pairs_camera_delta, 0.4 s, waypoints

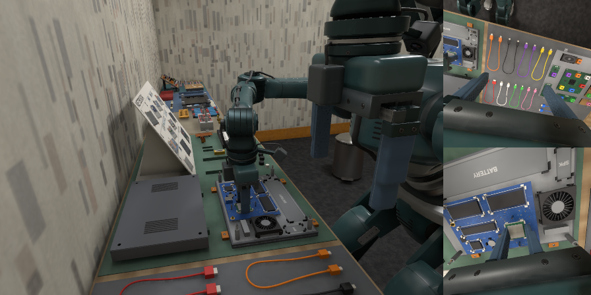R 53 136 660, 6 90 42, 15 41 -90, 31. L 139 23 305, 5 93 37, 15 36 -92, 110. Base. Camera 407, -5 -93 -37

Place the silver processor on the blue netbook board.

R: position x=+0 y=+1 z=+0 rotation rx=+0.1 ry=+0.0 rz=-0.1 grip=+15 | L: position x=+0 y=+0 z=+0 | base forward=+0 left=+0 turn_left=+0.0
